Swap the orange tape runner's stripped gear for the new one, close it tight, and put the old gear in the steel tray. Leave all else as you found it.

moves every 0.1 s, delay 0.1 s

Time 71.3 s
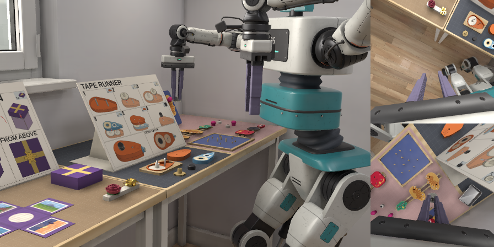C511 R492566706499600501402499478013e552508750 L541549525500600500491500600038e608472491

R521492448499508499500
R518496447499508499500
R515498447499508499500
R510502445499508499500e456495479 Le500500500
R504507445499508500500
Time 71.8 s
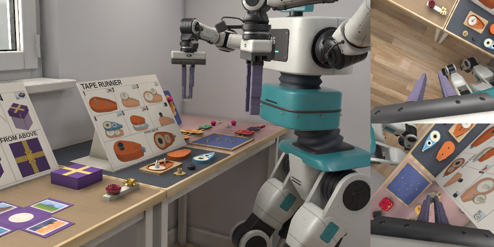C511 R502562679500600501400500493013e534508742 L541549525500600500491500600038e608472491

R498511446499508500500
R493515447499507500500
R489518449499507500500
R486519450499507500500
R485520451499507500500e467506456
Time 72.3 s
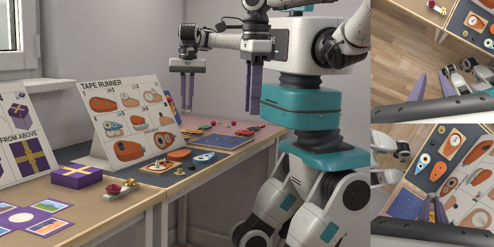C511 R499570650500600501400500507013e510509721 L541549525500600500491500600038e608471491

R484520450499507501500e472505454
R484520450499507501500e476506453
R484520450499507501500
R485521451499507501500
R485521451499507501500
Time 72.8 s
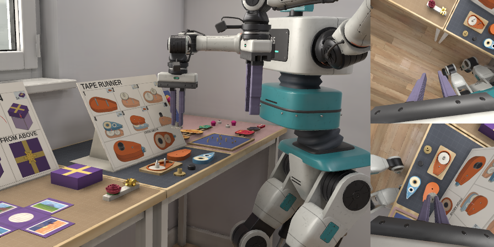C511 R491580623500600501402500520013e497513695 L541549525500600500491500600038e608471491

R484521452499506501500
R485522456499506501500
R489524469499504501500
R493524483
R496516493
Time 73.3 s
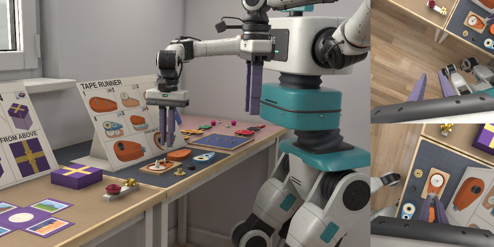C511 R485592602500600501405500530013e495519675 L541549525500600500491500600038e608471491

R498508499
hold
hold
hold
R500502500
